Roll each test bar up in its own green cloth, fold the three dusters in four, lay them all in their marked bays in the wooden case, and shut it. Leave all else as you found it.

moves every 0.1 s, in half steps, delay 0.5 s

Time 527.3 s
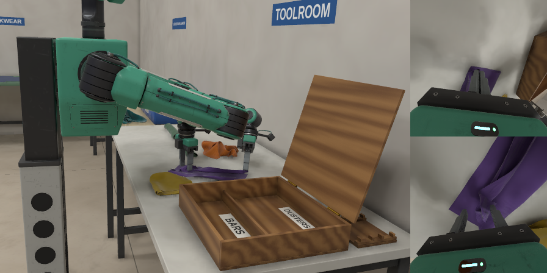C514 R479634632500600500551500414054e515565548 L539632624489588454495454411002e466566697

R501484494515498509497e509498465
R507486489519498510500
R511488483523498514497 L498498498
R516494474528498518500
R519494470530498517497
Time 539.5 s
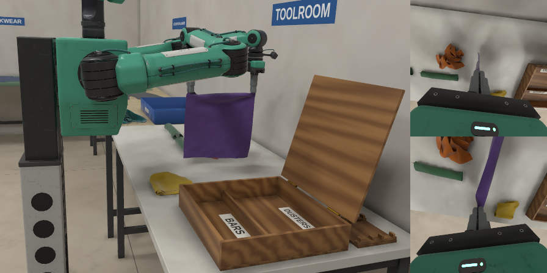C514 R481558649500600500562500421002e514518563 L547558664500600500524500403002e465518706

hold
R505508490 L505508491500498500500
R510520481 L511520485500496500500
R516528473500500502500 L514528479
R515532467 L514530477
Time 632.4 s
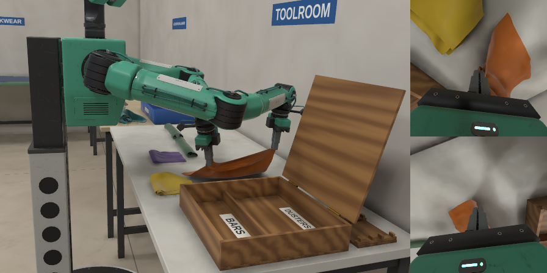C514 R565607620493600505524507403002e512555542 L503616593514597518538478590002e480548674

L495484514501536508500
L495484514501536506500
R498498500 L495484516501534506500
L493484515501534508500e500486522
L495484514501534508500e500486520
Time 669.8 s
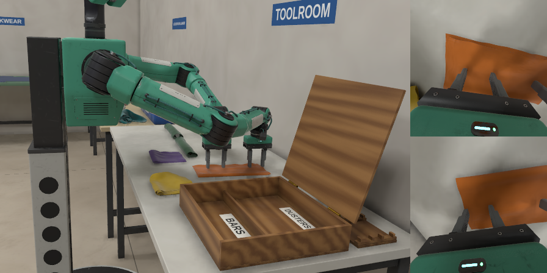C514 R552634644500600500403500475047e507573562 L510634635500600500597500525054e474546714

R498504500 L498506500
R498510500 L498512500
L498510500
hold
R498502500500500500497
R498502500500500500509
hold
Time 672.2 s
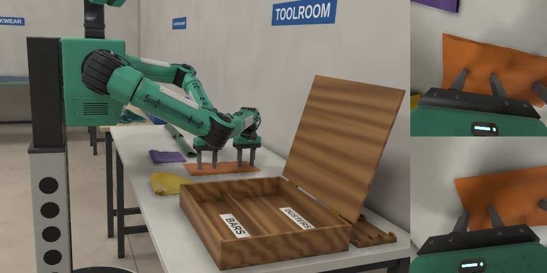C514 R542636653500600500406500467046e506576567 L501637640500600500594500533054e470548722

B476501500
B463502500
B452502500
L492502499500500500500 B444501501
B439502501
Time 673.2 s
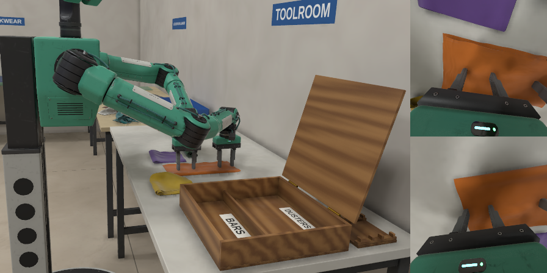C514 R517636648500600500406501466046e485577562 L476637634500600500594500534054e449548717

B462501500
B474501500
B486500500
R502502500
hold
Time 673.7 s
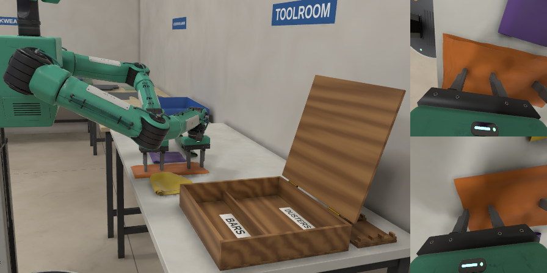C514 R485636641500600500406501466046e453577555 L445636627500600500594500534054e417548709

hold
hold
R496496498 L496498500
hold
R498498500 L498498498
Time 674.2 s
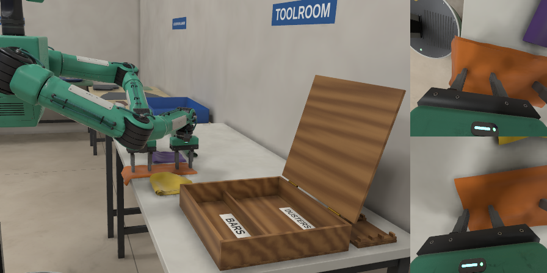C514 R476636638500600500406500466046e441576552 L436637624500600500594500534054e405548706

L498498498
hold
hold
hold
hold
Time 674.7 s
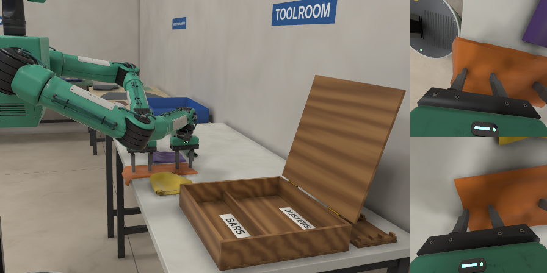C514 R477636638500600500406500466046e441576552 L436636624500600500594500534054e405548706

hold
R506464475 L488462525
R512432453500500500504 L476430548500500498504
R503428444504500498500 L470424547499502492500
R485446445506500497507 L465438531497504488504
R467458441508502497500 L464448519494504478500e468464551
R450462438512502497504 L463456513491506471504
R436468439514502495500 L464466507493508466500
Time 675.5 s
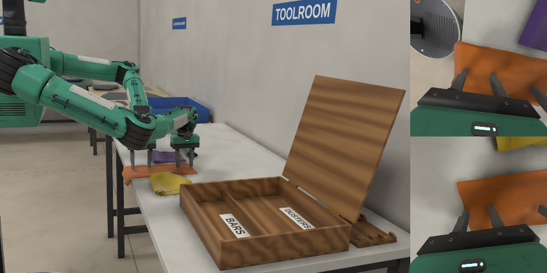C514 R478631635500600500406500466046e442576550 L435631628500600500594500534055e404546708

R429472446516502495503 L468478501493508468503
R428480456518504494500 L474490498499504470500
R429488466519504492504 L478500498505500469504
R434496478515502487500 L482506498509500469500
R438498483510500481504 L484510497509500471503
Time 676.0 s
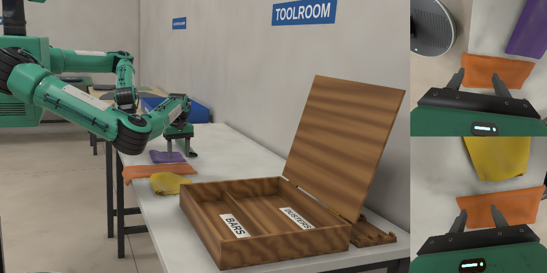C514 R470618619503600508406506467057e442573529 L426617634519598494594484530066e396536723

R439502487508498475500 L484512499509500471500
R441504487508500473504 L484514499509500469504
R441504487507500469500e478514474 L484514497509500469500e517536468
R443504487509500467504e478516476 L484516497509500469500e519538464
R447506489509500467500 L484518495509500469500
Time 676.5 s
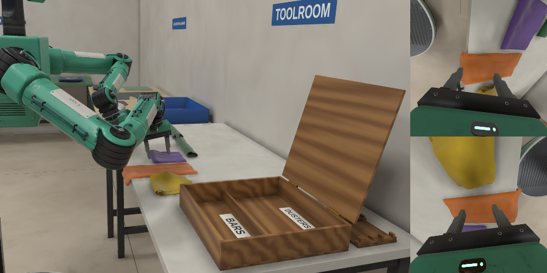C514 R452614609514596522406520472068e435577507 L420616634546589496586457527076e393539726

R449508491509500467504 L481518494509500471500
R453506492509498467500 L481520494509500471500
R457506492509498467500 L481524494509498469500
R461510493509500469500 L481524492509498469500e502566458
R465516495509500469500 L481524492509500471500e489572469
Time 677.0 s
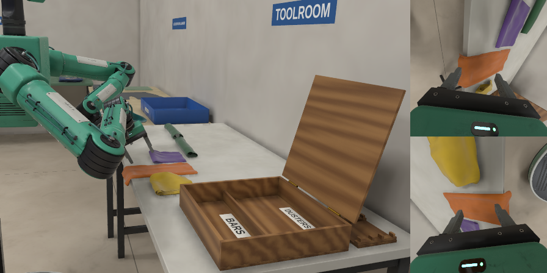C514 R437616606539587530416547474076e428581499 L416620633569573503570432522080e398548718

R468524497509500469500 L483524493510500473500e478574480
R468530499509500469500 L486522495510500473500e474570484
R470532501509500471500 L486520497507500471500e469566489
R474532500509500471500 L488520499507500471500e452574504
R478530502509500471500 L490520501509500471500e437580514
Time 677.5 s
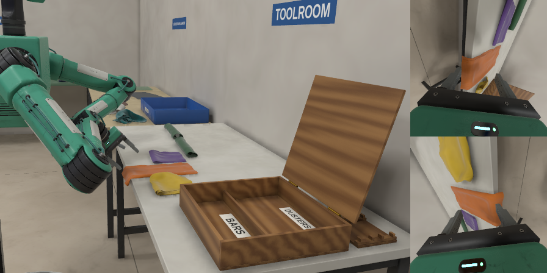C514 R426618603562569537433572479080e420590496 L411626631586550508549414515080e401564706

R480528502507500471500 L490520501509500471500e437574512
R486524499507500471500 L490518499507500471500e448558505
R490522497509500471500 L490516499508500473500e458544500
R492520499509500471500 L492512499506500479500e468532499
R492518499507500469500 L494508499505500484500e476524498
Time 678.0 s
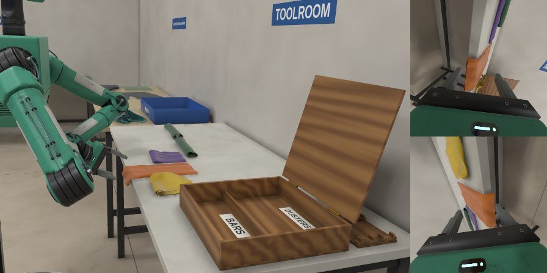C514 R418627603578546542455588487080e409599493 L408632630596526511525404508080e392583703

R492516499507500471500 L496504500e488512499
R494514499508498475500 Le496504500
R494512499506500479500
R496510500505500484500
R496504500
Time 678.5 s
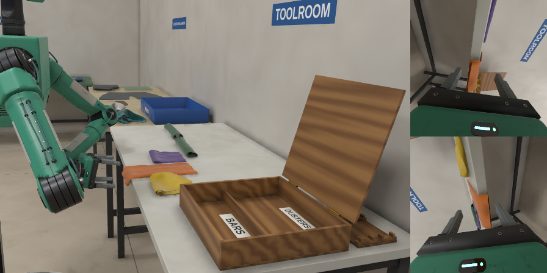C514 R415633603587520545480598494080e403604494 L406636630599502513502400501080e379598704

hold
R498498500500500500500
hold
hold
hold
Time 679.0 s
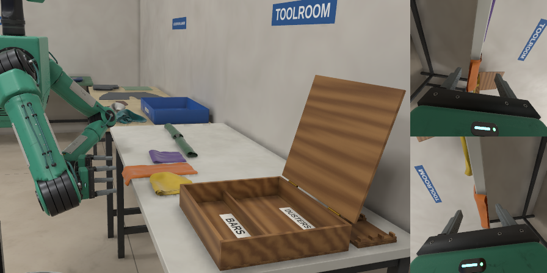C514 R414637603589500546500600500080e400608496 L405637630599500513500400500080e378600704

R510502503500500502500 L510502501500500502500e487502513
R523504508499500506500 L522504504498500504500e474506524
R533506511497500508500 L531508509499500506500e471506531
R539508513497500508503 L535510511497500508500e471504531
R541510512497500508500 L539510509497500510500e472502529
R541510512497500510500 L539510509497502510500e476502524
R541508510497500514500 L539510511495502512500e488494521
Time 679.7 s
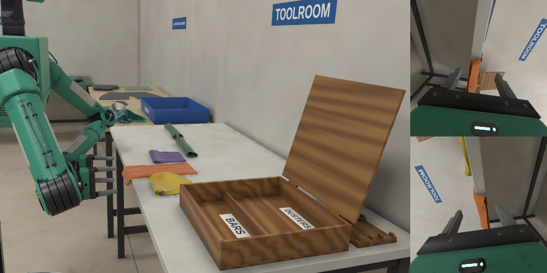C514 R416637603589501546499600500080e400608496 L407637630599501513501400500080e377600705

R541508510495500514500 L539510511495500514500e501486516
R535510509495500514500 L535510509497500514500e509484511
R529510507497500510500 L529512507497500512500
R516510503497500506500 L516512505
R506510501 L506510501
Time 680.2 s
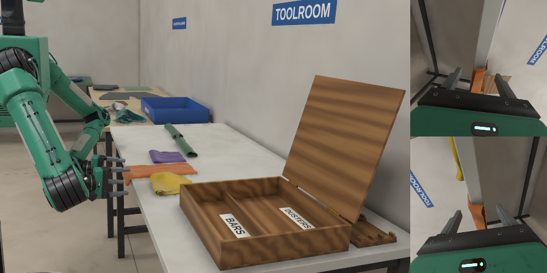C514 R427640606588510546490599497083e405605497 L418640632599510512510401503080e369602712

R500510500 L500510500
R500508500 L498508500
hold
hold
hold
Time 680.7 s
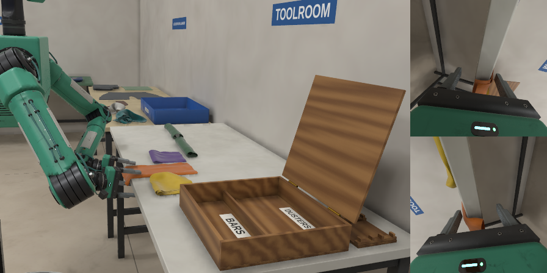C514 R435643608587520545480598494083e409603498 L425644634597520512520402506080e370599714

R498504500 L498504500
R498508500 L498508500
R498510500 L498510500
R498508500 L498510500
R498508500
R498506500500500502497
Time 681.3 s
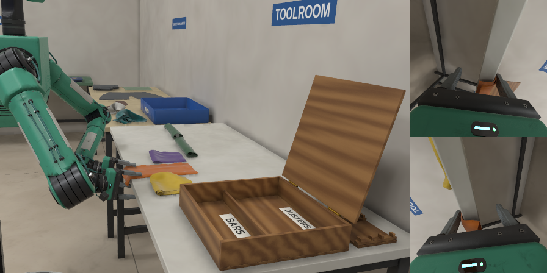C514 R435645608587520545480598494083e409603498 L426645634597520512520402506080e369600714

hold
hold
hold
hold
R496506498 L496506498
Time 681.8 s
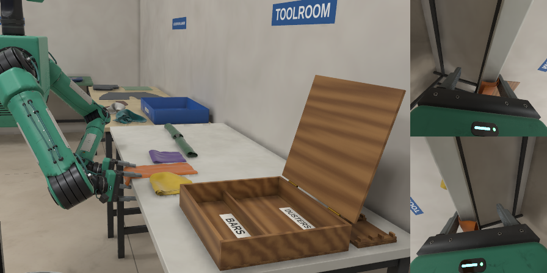C514 R435646608587519545482598494084e408604499 L426646634598519512518402506082e369600713

R494504499 L494504499
R490504497 L490504499
R484504495 L486504497
R479504494 L480504496
R477504494 L476504496e498502498
R479504494 L478504496
R484502495 L484504497
R488498497498500500500 L490500499
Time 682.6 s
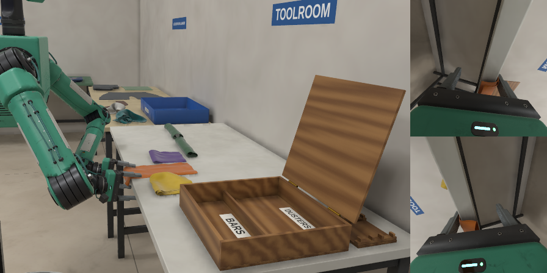C514 R435646608587519545481598495082e408604499 L425646634597519512518402506082e369601713

R492492499e506496501 L494492501500500500500
R496484500502500498500 L496486500500500498500
R498480500503500494500 L496480500501500494500
R496482498503500486500 L496480500505500488500
R496486498504500480500 L496484500506500481500e490510495
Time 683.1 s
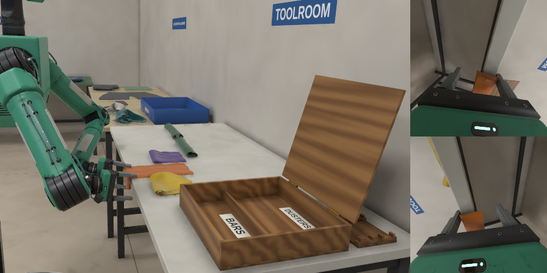C514 R430646607587519545481598495082e406605498 L421646633597519512519402506081e368602713

R496490500508500477500 L496488500506500477500e476522496
R496490502508500479500 L496490500506500477500e470524497
R496494500503500488500 L496492500505500486500e480516498
hold
hold
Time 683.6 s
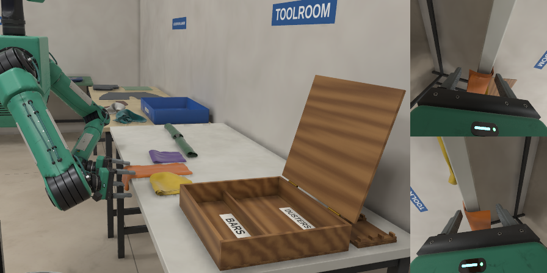C514 R429642607588514545486599496081e406604498 L420643633598514512514401504080e368601713

hold
hold
hold
hold
R500500500
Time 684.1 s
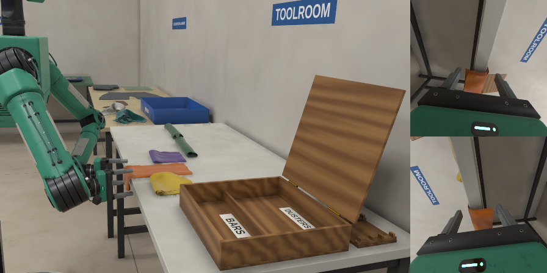C514 R429641607589500546500600500081e405606499 L420641633599500513500400500080e363606712

hold
hold
hold
R496490500502500496497 L498492500500500498500
R496482498501500494495 L500484500502500496496
R496480498502500496500 L500480500502500496500
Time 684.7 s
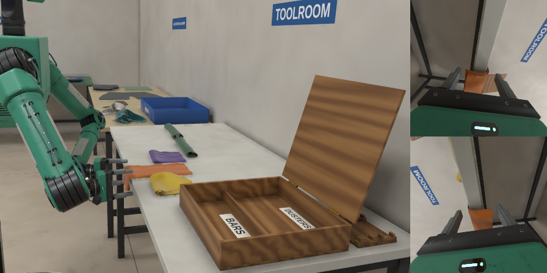C514 R429641607589500546500600500081e405606499 L420641633599500512500400500080e363606712

R496484496502500496497 L500482498502500496493
R492490497 L496490498
R488496497500500500496 L490496497500500498497
R484498497500500500500 L484498497
R482498496500500500496 L482498496500500500495e484510499
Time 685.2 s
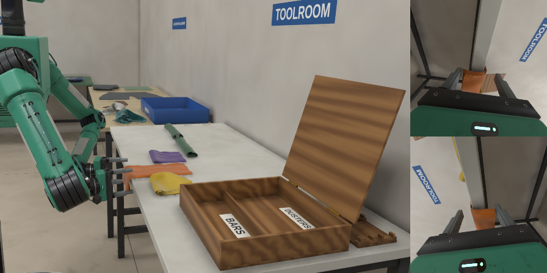C514 R429639607589498546502600500076e405606499 L420639633599498512498400499076e363606712

R482498498 L482500498e482510500
R484498497500500498495 L484500497500500500496e488506499
R486500497 L486498497e488508499
R486500497500500500494 L486498497500500500493e482510500
R484498495 L484498497e484508499
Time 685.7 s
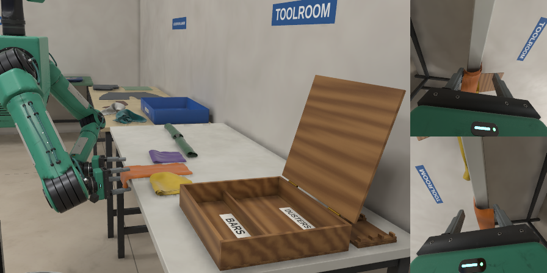C514 R426637606589497546503600501065e404606498 L418637632599496512496400499064e363606712

R482496496500500500493 L482496498500500498494e490506499
R484494495 L482496496e486508499
R484492497500500500493 L484492495500500500493e482510502
R486492497500500504500 L486492497498500504500e484504503
R488492499499500506493 L488492497499500508493e492500505
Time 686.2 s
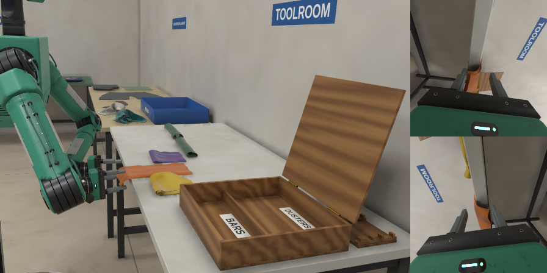C514 R423637605589496546503600501054e403607498 L414637631599497512497400499053e358608712

R490490499497500508500 L490490497499500508500
R490490499497500508494 L492490499497500508494
R492488499 L492488499
R494488499500500502495 L494488499500500502495
R496490498 L494490499
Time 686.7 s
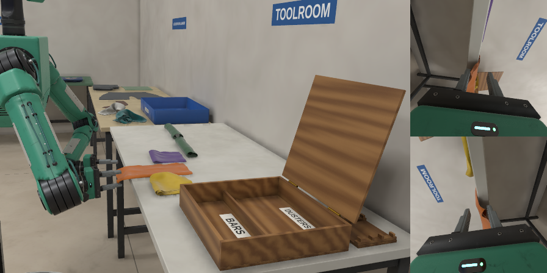C514 R419636604589498546501600501033e401607497 L410636630599498512498400500033e354610712

R496492498e506498501 L496492500
L496494500
R498496500 L498496500
hold
R498498500
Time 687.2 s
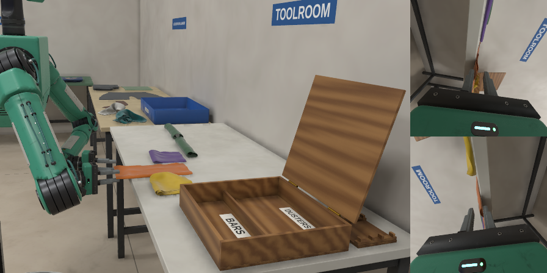C514 R417633603589503546497600499022e401607495 L409633630599504513504400501022e354610713

R498500500500500500494 L498500500500500498494
hold
R498502500500500500495 L498502500500500500494
R498504500 L498504500
R498504500500500498497 L498506500500500500497
R498504500 L500506500
